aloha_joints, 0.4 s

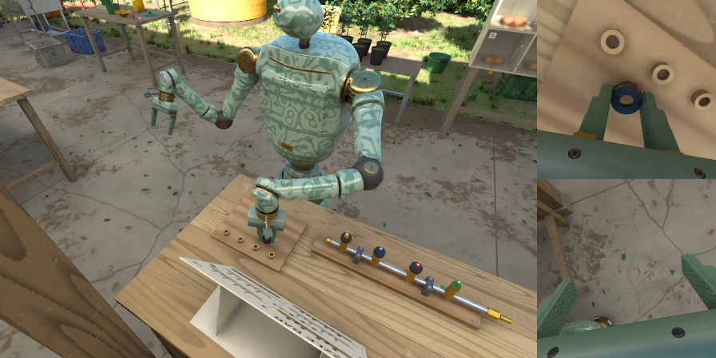R joints 23 19 44 118 132 165 77, 409 -501 142, 48 0 -88, 0 -100 0, 110. L joints 71 32 -74 83 101 -106 108, 537 185 42, 1 -1 -100, 45 -90 1, 30. Torso joints 312. Base. Camera 967 521 791, -59 -45 -67, -60 80 0
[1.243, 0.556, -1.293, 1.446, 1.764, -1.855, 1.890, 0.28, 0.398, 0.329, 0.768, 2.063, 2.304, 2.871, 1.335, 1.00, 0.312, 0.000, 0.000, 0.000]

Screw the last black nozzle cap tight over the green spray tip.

[1.391, 0.732, -1.313, 1.619, 1.985, -1.978, 2.250, 0.22, 0.398, 0.329, 0.767, 2.063, 2.303, 2.871, 1.336, 1.00, 0.312, 0.000, 0.000, 0.000]
